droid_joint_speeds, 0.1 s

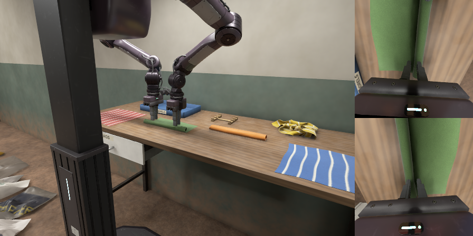R joints 60 23 -106 88 -60 -27 61, 361 -71 886, 0 0 -100, 100 1 0, 16. L joints 61 24 -107 89 -60 -26 63, 361 75 889, 0 0 -100, -100 -1 0, 15. Torso joints 945. Base. Camera -459 -627 1202, 80 54 -28, 56 -83 0

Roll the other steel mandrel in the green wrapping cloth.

[0.00, 0.00, 0.00, 0.01, 0.00, -0.01, 0.00, 0.86, -0.04, 0.08, 0.00, 0.25, -0.05, -0.14, 0.15, 0.86, 0.000, 0.000, 0.000, 0.00]
